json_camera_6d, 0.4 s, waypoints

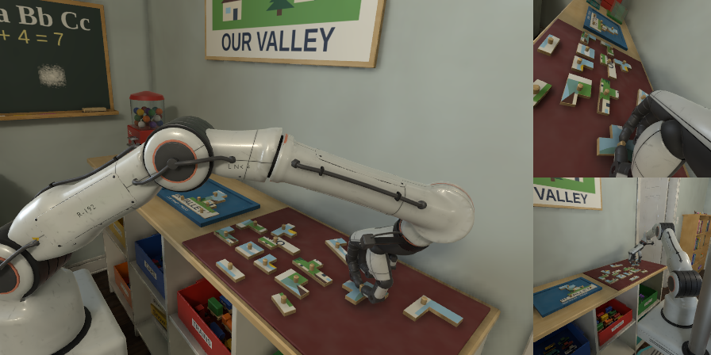R 212 251 709, -5 94 33, -22 -33 92, 0, tips 24 50 154, 27 79 156, 9 62 100, -14 57 90, -30 56 81. Base. Camera 479, 5 -94 -33
{"arm": {"position": [0.212, 0.251, 0.709], "rotation": [-0.973, 0.025, -0.229, -0.224, -0.332, 0.916], "gripper": 0.000, "thumb": [0.024, 0.050, 0.154], "index": [0.027, 0.079, 0.156], "middle": [0.009, 0.062, 0.100], "ring": [-0.014, 0.057, 0.090], "little": [-0.030, 0.056, 0.081]}, "base": [0.000, 0.000, 0.000]}

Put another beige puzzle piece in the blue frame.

{"arm": {"position": [0.209, 0.221, 0.705], "rotation": [-0.977, 0.019, -0.213, -0.207, -0.332, 0.920], "gripper": 0.001, "thumb": [0.025, 0.055, 0.152], "index": [0.027, 0.074, 0.154], "middle": [0.009, 0.062, 0.094], "ring": [-0.014, 0.058, 0.083], "little": [-0.030, 0.058, 0.075]}, "base": [0.000, 0.000, 0.000]}
